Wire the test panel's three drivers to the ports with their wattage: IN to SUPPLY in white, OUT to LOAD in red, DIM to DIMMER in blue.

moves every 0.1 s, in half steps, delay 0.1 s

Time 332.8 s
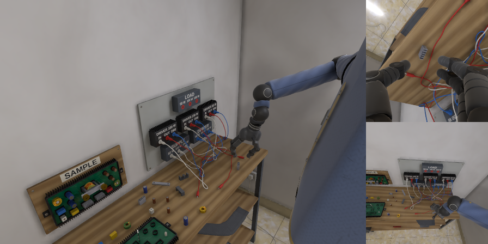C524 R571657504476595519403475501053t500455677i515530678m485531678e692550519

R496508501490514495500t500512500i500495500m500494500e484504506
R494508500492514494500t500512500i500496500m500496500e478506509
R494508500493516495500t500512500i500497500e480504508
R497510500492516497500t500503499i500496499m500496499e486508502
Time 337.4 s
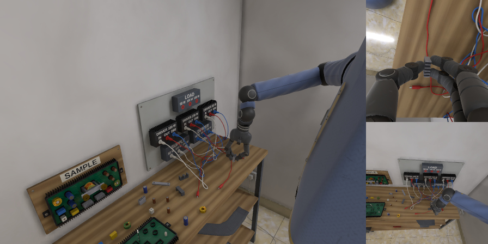C524 R563661505483598511412480543008t500484676i515515678m485514678e679558524

R468472497512522516500
R468476497512520516500e494498503
R466478499511520517500
R463480499511522517500
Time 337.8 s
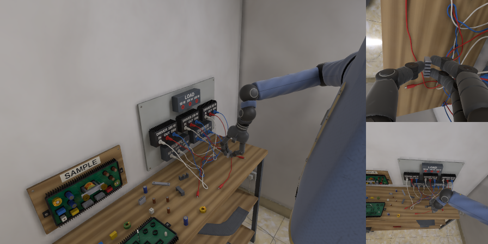C524 R556655506474594523423466554008t500484676i515515678m485514678e676558524

R463482501512522516500
R459484506511520515500
R456486505511518515500
R456488508510516510500
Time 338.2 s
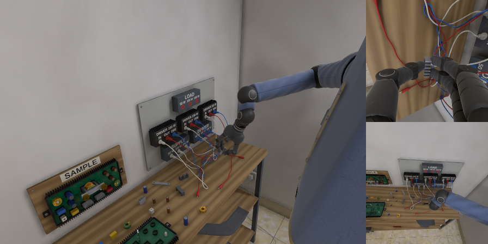C524 R547652507468588534437453562008t500484676i515515678m485514678e670562525

R459492511507512507500
R466494510505508506500
R479496506
R489496502
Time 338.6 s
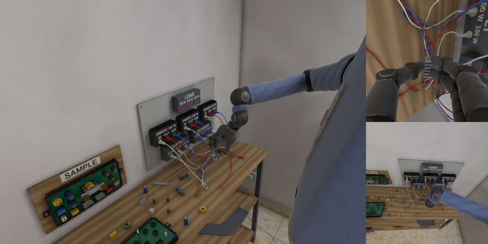C524 R538651510466584542446446565008t500484676i515515678m485514678e661566527

hold
hold
hold
R491500505500502500500
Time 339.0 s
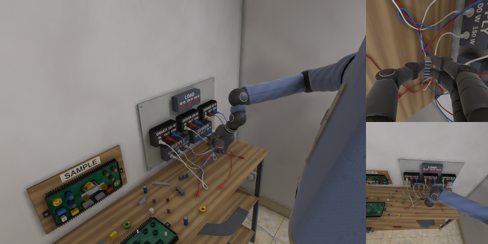C524 R537651511466584542447446565008t500484676i515515678m485514678e660567527

R481502515
R474504519500502500500
R475504520499504499500
R475504520
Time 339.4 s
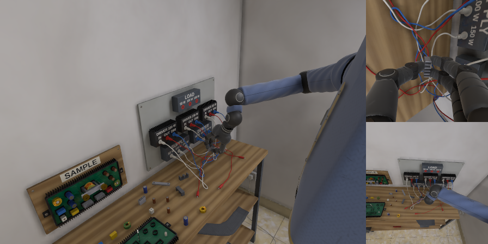C524 R533652515467584542448446566008t500484676i515515678m485514678e658568527

R475504520499502499500
R475506517e489500502
R477506519499502499500
R475506520497500497500
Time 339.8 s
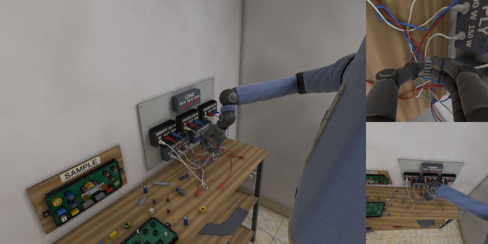C524 R527654520468585542448448568008t500484676i515515678m485514678e653569527

R472504520496500498500
R474504519496500498500
R475506520497500497500
R477510519496500496500
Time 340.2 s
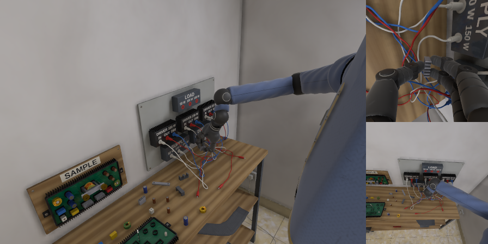C524 R521657526470587539447451569008t500484676i515515678m485514678e648570528

R480514516493500495500
R481518515492500494500
R484520512490500493500
R490512504
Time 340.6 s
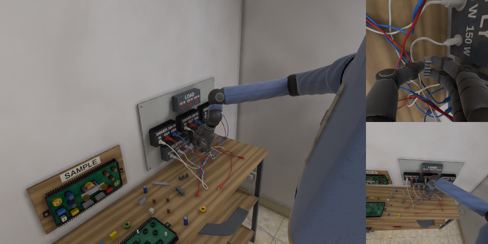C524 R517661529475591533445458572008t500484676i515515678m485514678e642572528

R496502498
R501498499500500500500
hold
R500496497
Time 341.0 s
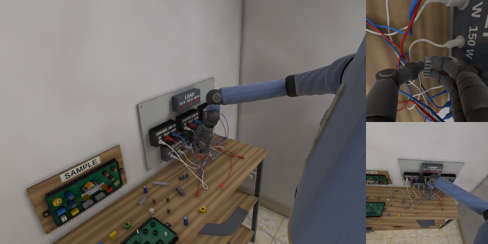C524 R517662530475591533445459573008t500484676i515515678m485514678e642572528

hold
R499500499499500499500
R500504500496500496500
R500506500496500496500
R499508499496500496500
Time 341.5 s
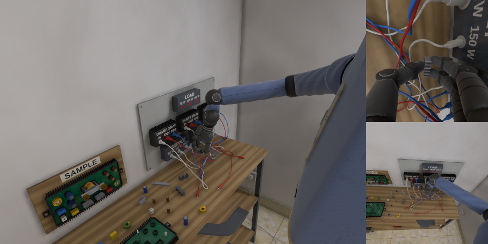C524 R516663530476592531444461573008t500484676i515515678m485514678e641572528

R500508497494500497500
R500508497494500497500
R500508497
R499508499497500497500
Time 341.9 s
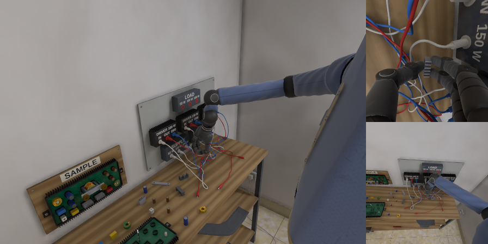C524 R517665530478594528443465574008t500484676i515515678m485514678e639573528

R499508499496500496500
R499510499
R500510497496500498500
R500508497494500497500e493494501
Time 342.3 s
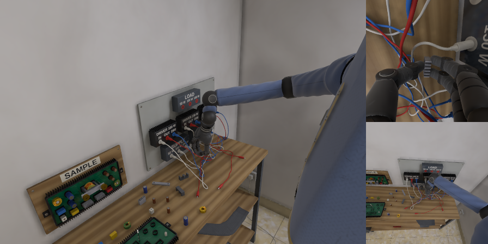C524 R516668530481595526443468575008t500484676i515515678m485514678e637574527

R501508499496500496500e490488504
R500508500496500496500e490490504
R500508497494500497500e491494503
R500508497494500497500e491492503
